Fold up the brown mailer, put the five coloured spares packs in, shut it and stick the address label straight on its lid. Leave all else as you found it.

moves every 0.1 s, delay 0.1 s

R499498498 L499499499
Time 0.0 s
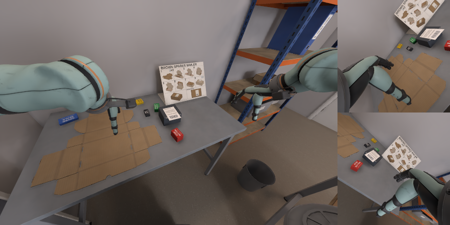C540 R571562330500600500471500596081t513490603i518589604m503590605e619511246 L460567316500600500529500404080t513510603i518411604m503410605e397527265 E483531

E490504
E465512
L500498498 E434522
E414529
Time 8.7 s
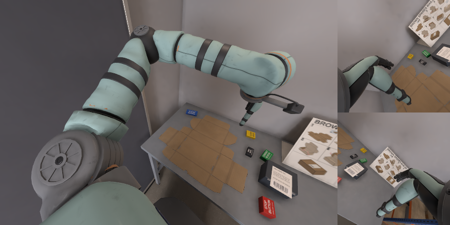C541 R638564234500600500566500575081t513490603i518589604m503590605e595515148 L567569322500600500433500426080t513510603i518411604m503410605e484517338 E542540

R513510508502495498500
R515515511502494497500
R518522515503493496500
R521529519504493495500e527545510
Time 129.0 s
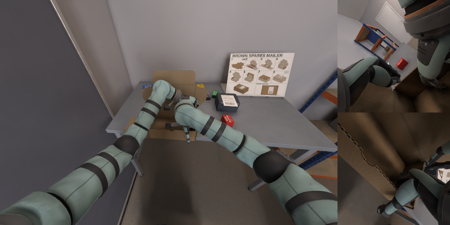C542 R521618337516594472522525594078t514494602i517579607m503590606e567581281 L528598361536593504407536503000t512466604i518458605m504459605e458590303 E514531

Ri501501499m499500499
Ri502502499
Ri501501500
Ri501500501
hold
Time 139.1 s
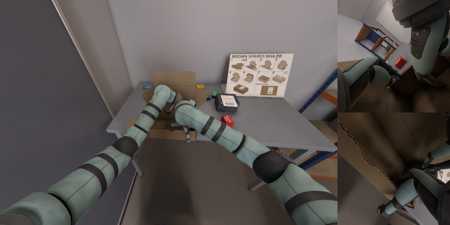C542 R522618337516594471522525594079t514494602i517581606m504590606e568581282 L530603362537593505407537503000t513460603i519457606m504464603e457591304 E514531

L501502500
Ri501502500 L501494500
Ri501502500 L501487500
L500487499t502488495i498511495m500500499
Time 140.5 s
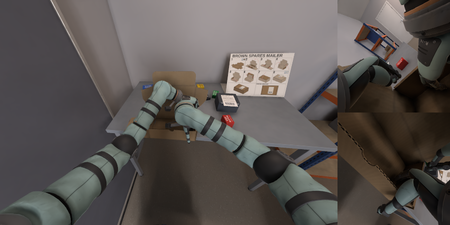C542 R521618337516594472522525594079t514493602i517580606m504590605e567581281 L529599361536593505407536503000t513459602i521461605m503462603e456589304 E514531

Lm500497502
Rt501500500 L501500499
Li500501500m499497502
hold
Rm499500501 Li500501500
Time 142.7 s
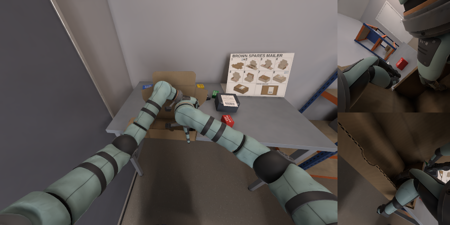C542 R521618337516594472522525594079t514493602i517580606m503590605e567581281 L530599361536593505407536503000t511463602i520458606m503459605e456589304 E514531

Ri501502500m500501501
hold
Li500501500
hold
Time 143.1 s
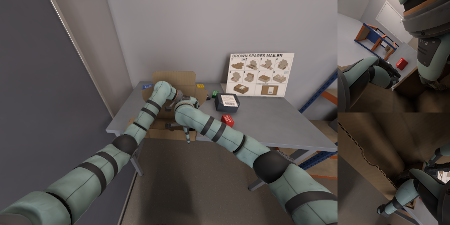C542 R521618337516594472522525594079t514493602i517580606m504590606e567581281 L530599361536593505407536503000t511463602i519458605m503459605e456589304 E514531

Ri501502500m499500500
Li499502499
hold
Rm500500499
Ri502501500
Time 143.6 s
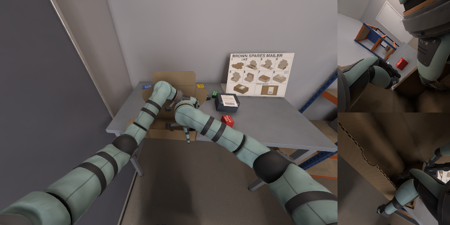C542 R521618337516594472522525594079t514493602i517580606m503590606e567581281 L530599361536593505407536503000t511464602i519458605m503459605e456589304 E514531

hold
Ri502502500
Rm499500500
Ri502503499
Ri502504499 Li500502500
Ri502505498
Ri501503499
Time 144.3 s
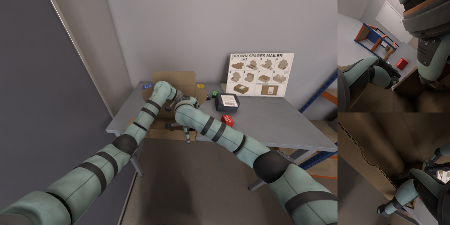C542 R521618337516595472522524594079t514493602i518580606m503590605e567581281 L530599361536593505407536503000t511464602i519458605m503459605e456589304 E514531

Ri501503500
Ri501502500 Li499502499
hold
Ri502504499 L495498500t499501500i500501500m499500500
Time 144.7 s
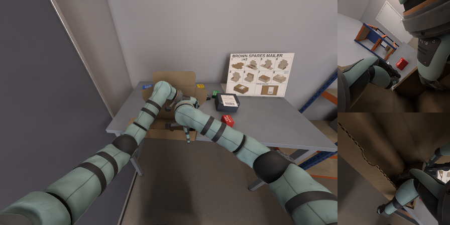C542 R521618337516594472522525594079t514493602i517580606m503590605e567581281 L530599361536593505407536503000t511464602i519459605m503459605e456589304 E514531

L477490500t499514503i502488503m499489503
L460483499t498533504i502469503m499466504
L452482498499497500500t500543501i500458500m499457501
R500502499t500501500m500500501 L450485497499494501500t502533498i499468498m501467498
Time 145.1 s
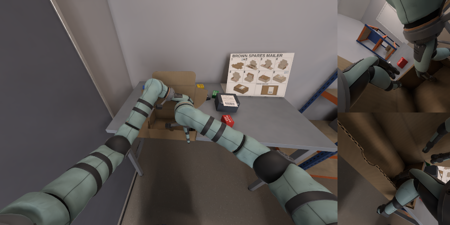C542 R521618337516594472522525594079t514493602i517580606m503590605e567581281 L517595360536593505407536502032t509483606i521440609m502439609e449591304 E514531

R496496498 L449489495499489502500t502521496i498479496
R493488497 L450491493498485503500m502491497e461511489
R493475496500497501500t499500500i500504499 L449492492498484503500t501504499i499495498e462509486
R495468497501492502500t499497501i499505499 L454493492498485503500
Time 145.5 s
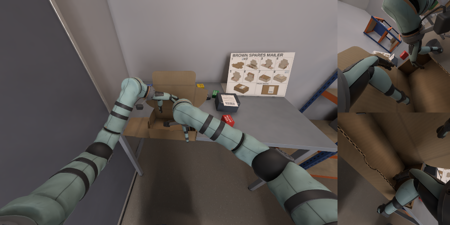C542 R519615335516594471521526594080t514494602i519583605m503590606e566580280 L495590358532594510407533484080t511511603i519413605m503412606e431595299 E514531

R497472501502484503500t499496501i499505499m500500499 L474495493499492502500
R498479505503476504500 L492498497t501499500
R500485508503470505500
R500488510504468506500 Lt501500500
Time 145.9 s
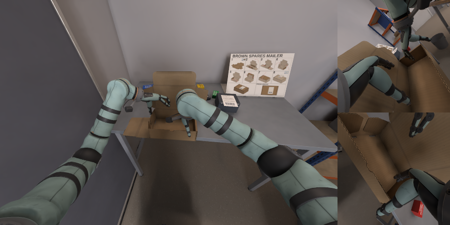C542 R518604338519596479492522597081t513490603i518589604m503590605e569577282 L485589357529595512409531474080t512510603i518414605m504410605e422597296 E514531

R500489510505467506500
R499489509505467505500
R500489509505467505500
R500489510504467506500 L501498498
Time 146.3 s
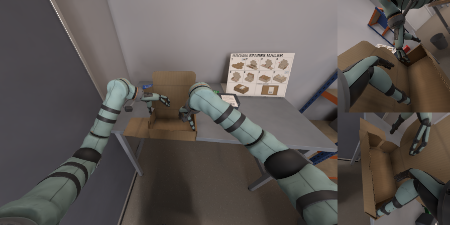C542 R517600343517598495444514582081t513490603i518589604m503590605e574578280 L485589357528595512408531474080t513511603i518414605m504410605e421596296 E514531

R500489510504467506500
R500489510505467506500
R500489510505467506500
R500490509504470505500
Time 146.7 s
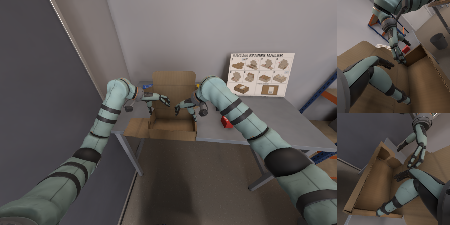C542 R516595349507599508411503545081t513490603i518589604m503590605e574577280 L485589356528595512408531474080t513511603i518414605m504410605e421596296 E514531

R500494504503482503500
R500497500
hold
hold
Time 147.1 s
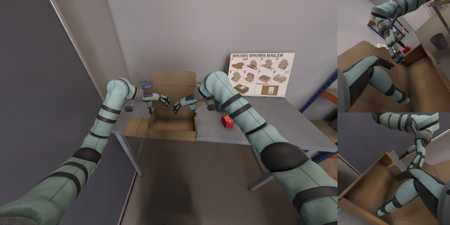C542 R516594351501599512403498524081t513490603i518589604m503590605e571574282 L485589356528595512408531474080t513511603i518414605m504410605e421596296 E514531

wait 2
R503499498 L500498499
R504498497 L500497499
L501497498500499500500
L501498498
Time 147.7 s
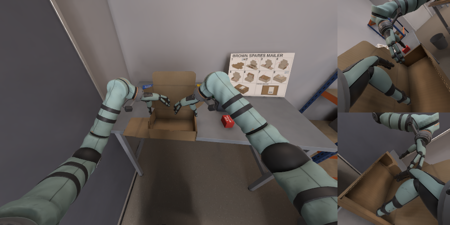C542 R517594351501599512403498524081t513490603i518589604m503590605e572575282 L485589357528595512408531474080t513511603i518414605m504410605e421596296 E514531

hold
hold
hold
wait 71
R501499498 L501498499500501500500 B500499501
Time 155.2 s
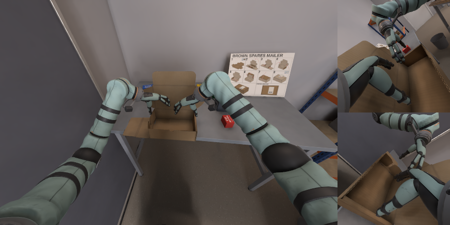C542 R517594351501599512403498524081t513490603i518589604m503590605e572575282 L485589356528595512409531473080t513511603i518412605m504410605e421596296 E514531

R503499498500501500500 L503498499 B501498504
R505498497 L505498499500501500500 B501497507
R506498497500502500500 L506499499500502500500 B502495509
R506498496500503500500 L507499498500503500500 B502493512
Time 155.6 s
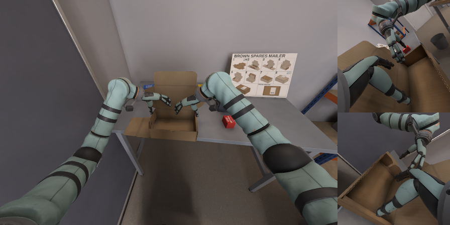C542 R518594350502599512403499525081t513490603i518589604m503590605e573575281 L486589357529595511408531475080t513511603i518412605m504410605e422596297 E514531

R508499495500503500500 L509498499500503500500 B503492515
R509499494500503500500 L510498499501503500500 B503491518
R509498494500504500500 L511498499501504500500 B504490520
R510498494500504500500 L511498498500504500500 B504489521
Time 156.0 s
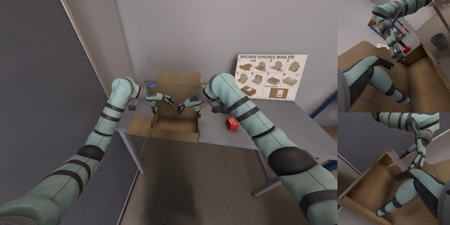C542 R521594349502599512405499530081t513490603i518589604m503590605e576577280 L490589357529595510407531479080t513511603i518412605m504410605e424595298 E514531

R511498494500504500500e507507495 L511498498500504500500 B504489521
R511499493500504500500 L512498498500504500500 B504489522
R510499493500505500500 L512498498500504500500 B504488522
R509498493500505500500 L511498498500504500500 B504488522
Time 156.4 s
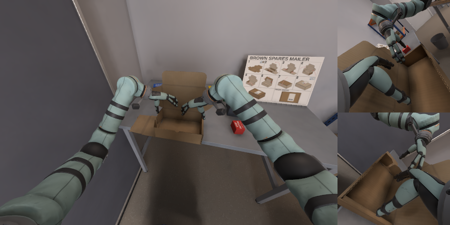C542 R526593346503599512407499536081t513490603i518589604m503590605e580579277 L495589356530595508406531485080t513511603i518412605m504410605e427594300 E514531

R509498492500504500500 L511498497500504500500 B504489521
R508498493500503500500 L509498497500504500500 B504490519
R507499494500503500500 L508499497500504500500 B503491517
R506499495500503500500 L507499498501503500500 B503492515
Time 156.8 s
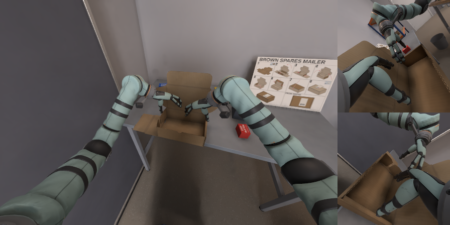C542 R529593344504599512409498542081t513490603i518589604m503590605e584581275 L499589356530595506405531491080t513511603i518412605m504410605e430593302 E514531

R505498495500502500500 L506498498501502500500 B502494513
R504498496500502500500 L504498498500502500500 B502495510
R502498496 L502498498 B501496506
R501499498 B501498503
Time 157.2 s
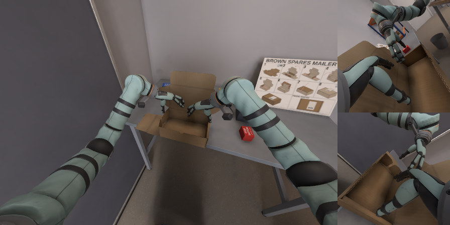C542 R531593342504599512411498545081t513490603i518589604m503590605e587582274 L502589355530595505405531495080t513511603i518412605m504410605e432592302 E514531

hold
hold
hold
L500498498
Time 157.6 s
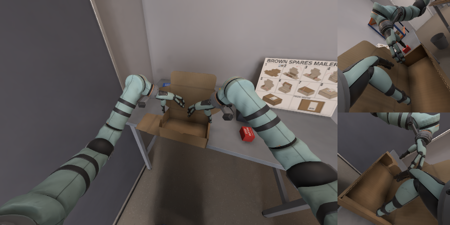C542 R531593342504599512411498545081t513490603i518589604m503590605e587582274 L502589355530595505405531495080t513511603i518412605m504410605e433592302 E514531

hold
hold
hold
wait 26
L496498499500498500500
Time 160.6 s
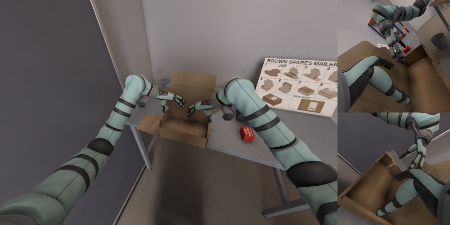C542 R531593342504599512411498545081t513490603i518589604m503590605e587582274 L502589355530595505405531495080t513511603i518412605m504410605e433592302 E514531

L477499500499487501500
L456499502498476503500
L447499503497471503500e463509483
L447501505497470503500e467507482
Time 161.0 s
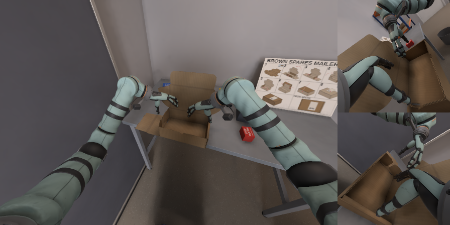C542 R531594342504599512411498545081t513490603i518589604m503590605e587582274 L492589356527596509407528476080t513511603i518412605m504410605e423594298 E514531

L450508510497469504500e472506483
L453515514498469505500e479506485
L458521518498470506500e488507488
L461525522498471507500e496506492
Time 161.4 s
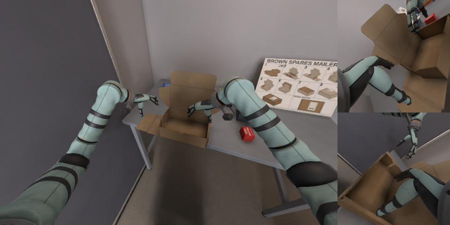C542 R531593342504599512411498545081t513490603i518589604m503590605e587582274 L469593361516597515427522435080t513511603i518412605m504410605e411597291 E514531

L465530524497472509500e502504497
L470533524496475511500e508503502
L480535521496482513500
L490536516495490513500
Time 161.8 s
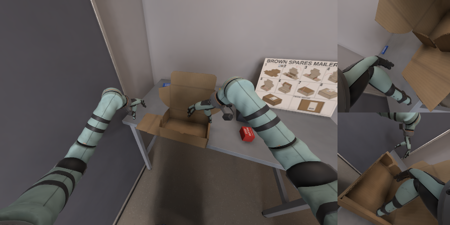C542 R532593342504599512411499545081t513490603i518589604m503590605e587582274 L452607371498599513458511410080t513511603i518412605m504410605e410599289 E514531

L498531507497495509500
L505522500
L510511496
L514502494
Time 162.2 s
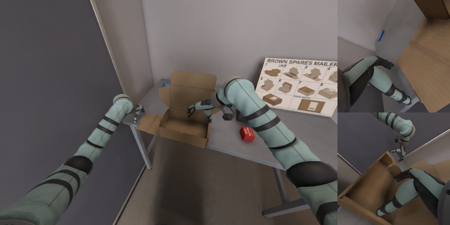C542 R531594342504599512411499545081t513490603i518589604m503590605e587582274 L450620375484598508467502406080t513511603i518412605m504410605e414601289 E514531

L518499493500501500500
L519499493
L518499493
R501498498 L517498493i500498499
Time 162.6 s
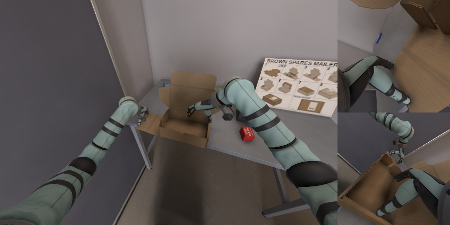C542 R531593342504599512411499545081t513490603i518589604m503590605e587582274 L456621373484598508466502406080t512511603i518412605m504410605e417603289 E514531

R507498497 L517498493
R513499495 L518498493500501500500t501499500
R515499494500501500500 L518499493i500497499
R515498495 L517499493
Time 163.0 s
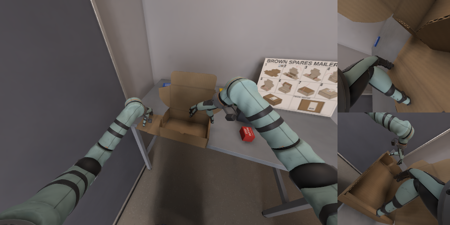C542 R534594341504599512411499545081t513490603i518589604m503590605e589582273 L464621371484598508466502406080t512511603i518413605m504410605e421604290 E514531

R514498495 L517498493i500496498
R515498494500501500500 L517498493t501500500
R515498494 L517499493500501500500i501500500
R515498495 L516499494i500499500
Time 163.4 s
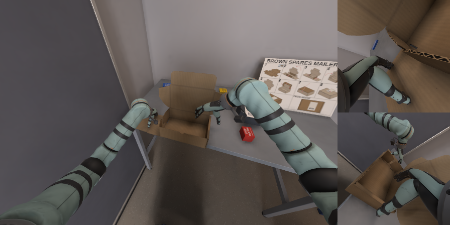C542 R541593339505599512412498547081t513490603i518589604m503590605e594583270 L471621368484598508465502406080t512510603i517411604m504410605e426605290 E514531

R514499495 L510498496t501499500
R514499495500501500500
R514498495
R513501495 L499497499500500499500t500500501
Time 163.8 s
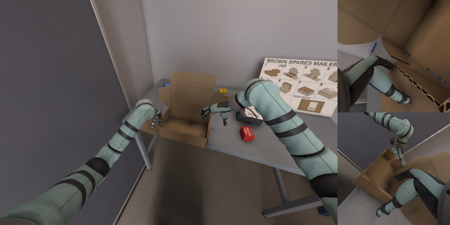C542 R547593338505599512412498547081t513490603i518589604m503590605e598583267 L476621367484598508464502407080t513509603i517411604m504410605e428606290 E514531

R508513496 L496486498500499497500
R503525498e495519493 L492476496499499494500t500501500
R500531499e491522492 L489479488498497485500
R499533499e492520492 L487489479497494475500
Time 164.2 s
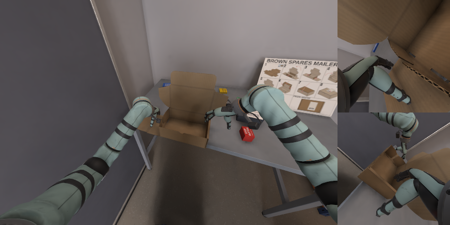C542 R551600337505599512412498548081t513490603i518589604m503590605e599587264 L474616366489599507465503406080t513510603i517410604m504410605e427605291 E514531

R499532498500501500500e492519491 L487495474496493469500
R500530498 L487498473496493468500
R500517499500500500500 L488500473496494468500
R500505499 L489501473495494468500
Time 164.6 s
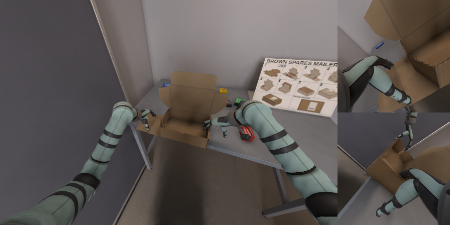C542 R551614337504599512412498548081t513490603i518589604m503590605e597596259 L470613356531595503478511403080t513510603i517410604m504410605e420614278 E514531

L489501473495493468500e501523455
L489501473496493467500e507522452
R501499499i499500500 L490501473496493467500e510519452
L491502474496494470500e513515455
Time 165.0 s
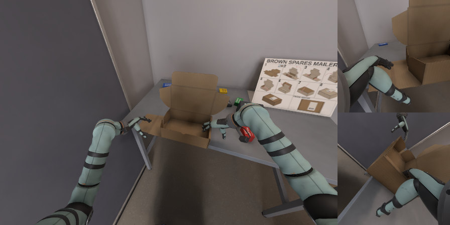C542 R551616337504599511412498548081t513490603i518589604m503590605e596597259 L467613344571570503493512401080t513510603i517410604m504410605e419623258 E514531

L494501483497496482500
L498499494499498493500
hold
hold
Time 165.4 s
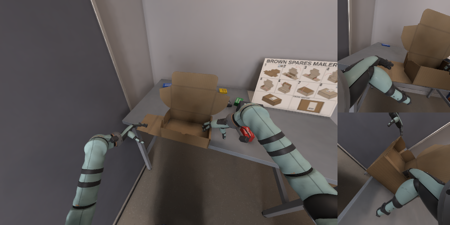C542 R551616337505599512412498548081t513490603i517589604m503590605e596597260 L465613338588547506503509400080t513510603i517410604m504410605e422627245 E514531

hold
Ri501500500
R500498499
R499498499
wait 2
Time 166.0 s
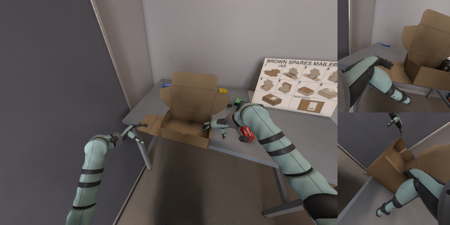C542 R551616337505599511412498548081t513490603i518589604m503590605e596596259 L465613338588547506503509400080t513510603i517410604m504410605e422627245 E514531

hold
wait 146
R501493502496496495500
R502487506492493490500
R502484507490492489500
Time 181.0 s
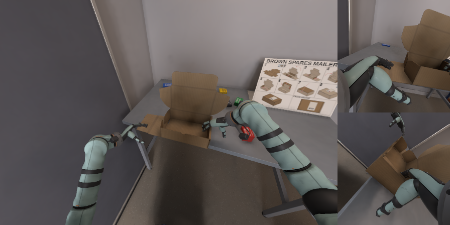C542 R551614338509599508411505544081t513490603i518588605m503590605e596594262 L465613338588547506503509400080t513510603i517410604m504410605e422627245 E514531

R503484506490493489500
R506488502494495492500
R509493498497498496500
R513496495
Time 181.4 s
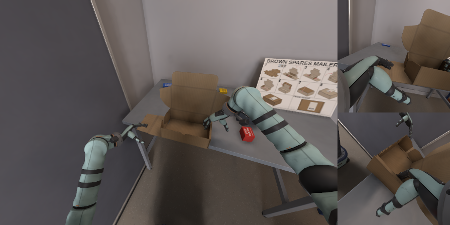C542 R554609339523597497409522535081t513490603i518588605m503590605e594582271 L465613338588547506503509400080t513510603i517410604m504410605e422627245 E514531

R515498492
R515498491
R516498492500501500500
R516499492
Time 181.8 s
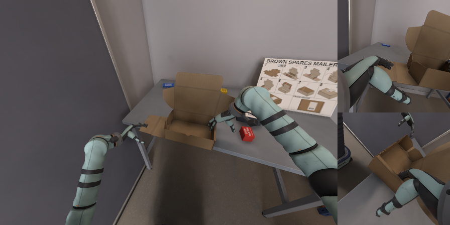C542 R560609337523597497409523535081t513490603i518588604m503590605e597582269 L465613338588547506503509400080t513510603i517410604m504410605e422627245 E514531

R516499491500501500500i499501499
R515498491
R515499491500501500500
R516499492i500503499
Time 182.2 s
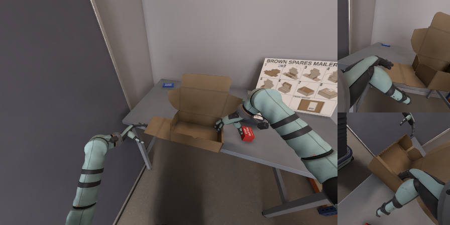C542 R567609333523597497410523536081t513490603i517587605m503590605e602582264 L465613338588547506503509400080t513510603i517410604m504410605e422627245 E514531

R516498492
R516498492500501500500
R513498492i501502499e505503494
R503493496
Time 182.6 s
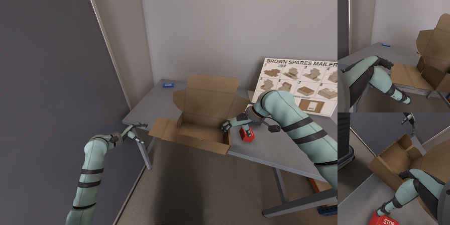C542 R574609330523597497410523538081t513490603i517590604m503590605e607582260 L465613338588547506503509400080t513510603i517410604m504410605e422627245 E514531

R492487501500501501500i501500500
R487481502504503504500i500501500
R486478501507504508500
R486476500509505510500i500501500
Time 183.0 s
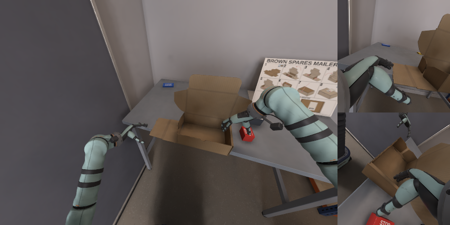C542 R571603331519598500410517541081t513490603i518589604m503590605e608582260 L465613338588547506503509400080t513510603i517410604m504410605e422627245 E514531

R484478500509505511500
R477485504507504508500
R469492508504502505500
R465497511502501502500e479506516
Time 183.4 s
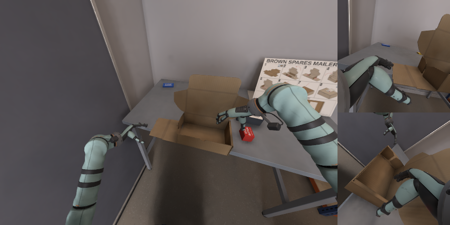C542 R561596333506599510412500548081t513490603i518588605m503590605e607584260 L464613338588547506503509400080t513510603i517410604m504410605e422627245 E514531

R467500511
R480500506
hold
hold
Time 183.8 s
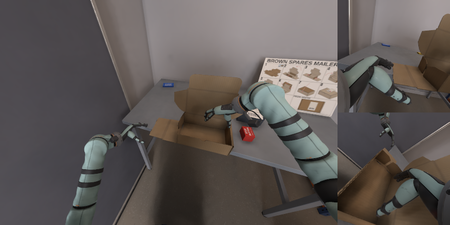C542 R550596336505599511412499548081t513490603i518588605m503590605e600585265 L465613338588547506503509400080t513510603i517410604m504410605e422627245 E514531

hold
hold
R500499500
hold
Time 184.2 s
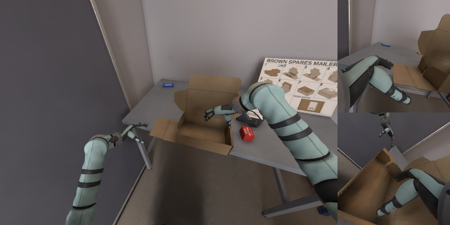C542 R550596336505599511412499548081t513490603i518588605m503590605e600585265 L465613338588547506503509400080t513510603i517410604m504410605e422627245 E514531

hold
hold
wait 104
R500519498500498500500 L499517497500497500500
R500540498500497500500 L500535495500495500500e505503478
